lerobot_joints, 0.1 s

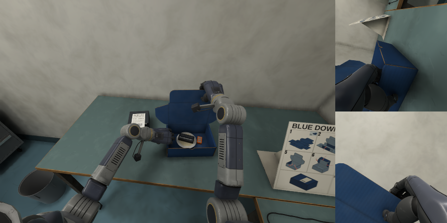R joints -20 37 15 93 3 -49 -9, 677 -94 278, 67 16 -72, 72 10 69, 23, tips 15 27 125, 21 64 125, 4 65 125, -12 65 122, -28 67 109. L joints 30 30 -45 80 61 -63 -93, 564 61 40, 54 -14 -83, 7 99 -13, 4, tips 16 -37 124, 21 -56 125, 4 -55 125, -13 -55 122, -27 -55 109. Torso joints 577. Base. Camera 117 9 646, 75 8 -66, 11 -99 0
{"right_j1.pos": -19.7, "right_j2.pos": 37.4, "right_j3.pos": 15.4, "right_j4.pos": 93.0, "right_j5.pos": 2.7, "right_j6.pos": -49.3, "right_j7.pos": -8.6, "right_grip.pos": 24, "right_thumb_x.pos": 14.8, "right_thumb_y.pos": 26.8, "right_thumb_z.pos": 124.5, "right_index_x.pos": 21.1, "right_index_y.pos": 64.3, "right_index_z.pos": 125.4, "right_middle_x.pos": 4.0, "right_middle_y.pos": 64.8, "right_middle_z.pos": 125.2, "right_ring_x.pos": -12.3, "right_ring_y.pos": 64.9, "right_ring_z.pos": 121.7, "right_little_x.pos": -27.6, "right_little_y.pos": 67.0, "right_little_z.pos": 109.3, "left_j1.pos": 29.5, "left_j2.pos": 29.9, "left_j3.pos": -45.3, "left_j4.pos": 79.9, "left_j5.pos": 61.3, "left_j6.pos": -63.1, "left_j7.pos": -93.3, "left_grip.pos": 4, "left_thumb_x.pos": 15.6, "left_thumb_y.pos": -37.0, "left_thumb_z.pos": 123.6, "left_index_x.pos": 20.6, "left_index_y.pos": -56.2, "left_index_z.pos": 125.2, "left_middle_x.pos": 4.4, "left_middle_y.pos": -55.4, "left_middle_z.pos": 124.9, "left_ring_x.pos": -12.7, "left_ring_y.pos": -54.6, "left_ring_z.pos": 121.5, "left_little_x.pos": -27.4, "left_little_y.pos": -55.4, "left_little_z.pos": 109.4, "t1.pos": 576.7, "forward.pos": 0.0, "left.pos": 0.0, "turn_left.pos": 0.0}

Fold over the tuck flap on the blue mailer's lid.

{"right_j1.pos": -19.8, "right_j2.pos": 32.9, "right_j3.pos": 15.1, "right_j4.pos": 94.8, "right_j5.pos": 5.2, "right_j6.pos": -40.9, "right_j7.pos": -9.8, "right_grip.pos": 18, "right_thumb_x.pos": 14.9, "right_thumb_y.pos": 26.5, "right_thumb_z.pos": 124.7, "right_index_x.pos": 21.1, "right_index_y.pos": 59.3, "right_index_z.pos": 125.4, "right_middle_x.pos": 4.0, "right_middle_y.pos": 59.1, "right_middle_z.pos": 125.1, "right_ring_x.pos": -12.3, "right_ring_y.pos": 59.8, "right_ring_z.pos": 121.7, "right_little_x.pos": -27.6, "right_little_y.pos": 62.0, "right_little_z.pos": 109.3, "left_j1.pos": 29.5, "left_j2.pos": 29.8, "left_j3.pos": -45.3, "left_j4.pos": 79.5, "left_j5.pos": 61.5, "left_j6.pos": -62.9, "left_j7.pos": -93.7, "left_grip.pos": 0, "left_thumb_x.pos": 16.9, "left_thumb_y.pos": -61.3, "left_thumb_z.pos": 113.4, "left_index_x.pos": 19.9, "left_index_y.pos": -40.0, "left_index_z.pos": 118.2, "left_middle_x.pos": 4.7, "left_middle_y.pos": -48.4, "left_middle_z.pos": 121.7, "left_ring_x.pos": -11.9, "left_ring_y.pos": -50.2, "left_ring_z.pos": 119.9, "left_little_x.pos": -26.5, "left_little_y.pos": -53.5, "left_little_z.pos": 108.7, "t1.pos": 576.5, "forward.pos": 0.0, "left.pos": 0.0, "turn_left.pos": 0.0}
